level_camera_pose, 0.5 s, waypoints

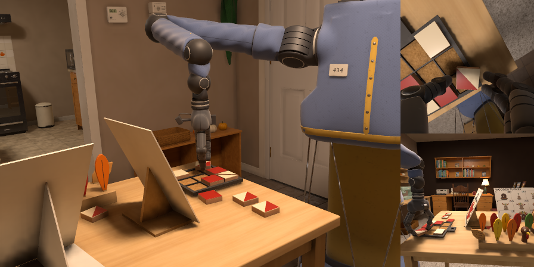R -6 386 1225, 1 100 2, 5 -2 100, 63, tips 0 -43 177, 15 42 178, -15 42 178. Camera 435, -1 23 97, 100 4 0
R498596556501600502505498600063t500500500i500500500m500500500

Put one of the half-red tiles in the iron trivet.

R498599556500600501504499600058t500504500i500496500m500496500
